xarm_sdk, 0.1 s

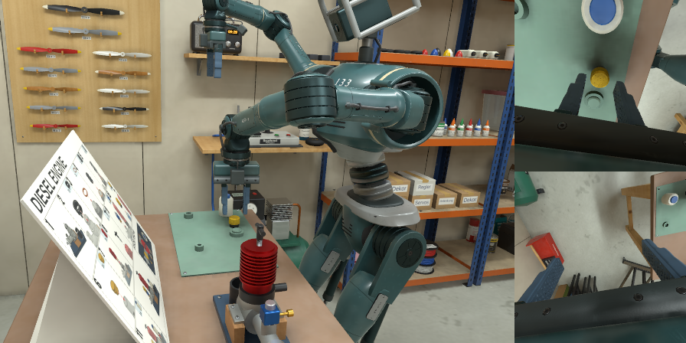R 387 -277 368, 0 0 -100, 0 100 0, 110. L 391 64 46, -1 1 -100, -99 15 1, 40. Base. Camera 630 991 403, -29 -92 -26, -96 29 5
right.set_servo_cartesian([387.1, -277.5, 367.8, 180.0, 0.0, 179.9])
right.set_gripper_position(850)
left.set_servo_cartesian([391.1, 64.4, 46.3, 179.5, 0.2, -98.6])
left.set_gripper_position(306)
base.move(0.0, 0.0, 0.0)

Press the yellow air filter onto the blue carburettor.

right.set_servo_cartesian([387.3, -277.5, 367.8, 180.0, 0.1, 180.0])
left.set_servo_cartesian([392.1, 64.3, 35.3, 179.4, 0.2, -98.8])
